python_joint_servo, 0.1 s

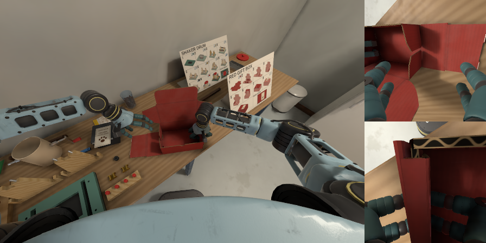R joints 50 35 -78 94 58 -81 -33, 435 -130 17, -1 0 -100, -3 100 0, 5, tips 19 -13 107, 19 8 105, -19 9 105, -19 -11 105. L joints 93 62 -111 112 103 -54 -46, 432 169 150, 1 -42 -91, -3 91 -42, 104, tips 18 60 131, 19 -60 131, -19 -60 131, -19 60 131. Torso joints 812. Base. Head -5 56. Camera 125 -4 650, 55 -5 -83, -9 -100 0
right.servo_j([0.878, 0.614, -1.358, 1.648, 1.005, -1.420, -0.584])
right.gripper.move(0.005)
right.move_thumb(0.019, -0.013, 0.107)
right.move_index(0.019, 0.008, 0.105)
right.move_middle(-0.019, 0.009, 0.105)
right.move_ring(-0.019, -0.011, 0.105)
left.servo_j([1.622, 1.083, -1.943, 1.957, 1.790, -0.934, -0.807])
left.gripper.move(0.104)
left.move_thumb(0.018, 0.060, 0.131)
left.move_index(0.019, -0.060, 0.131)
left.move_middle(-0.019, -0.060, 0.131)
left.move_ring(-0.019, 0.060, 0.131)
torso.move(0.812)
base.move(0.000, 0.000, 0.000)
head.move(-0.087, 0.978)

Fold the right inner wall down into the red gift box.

right.servo_j([0.875, 0.626, -1.356, 1.649, 1.009, -1.411, -0.595])
right.gripper.move(0.000)
right.move_thumb(0.019, -0.011, 0.105)
right.move_index(0.019, 0.005, 0.103)
right.move_middle(-0.019, 0.004, 0.101)
right.move_ring(-0.019, -0.006, 0.101)
left.servo_j([1.624, 1.069, -1.943, 1.957, 1.783, -0.934, -0.790])
base.move(0.002, -0.021, 0.029)
